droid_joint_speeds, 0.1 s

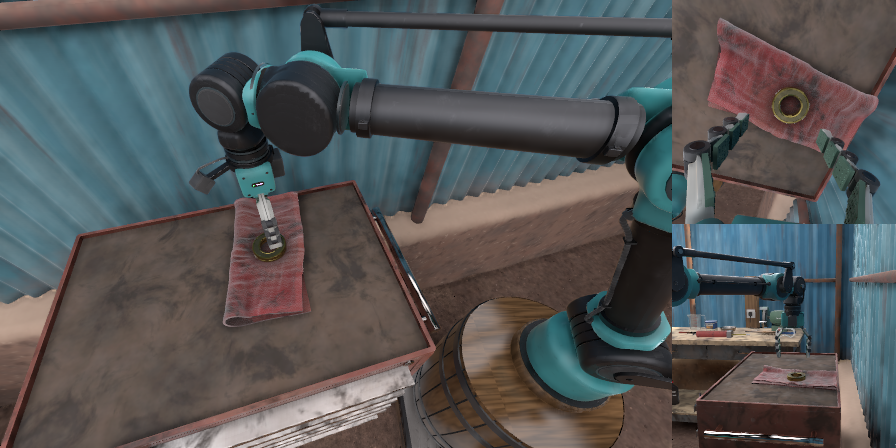R joints -72 25 92 0 90 144, 422 614 108, 0 0 -100, 95 31 0, 96. Camera 62 498 537, 63 -3 -78, -5 -100 0

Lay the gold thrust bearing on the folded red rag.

[0.00, -0.09, -0.15, 0.00, 0.00, 0.00, 0.17]
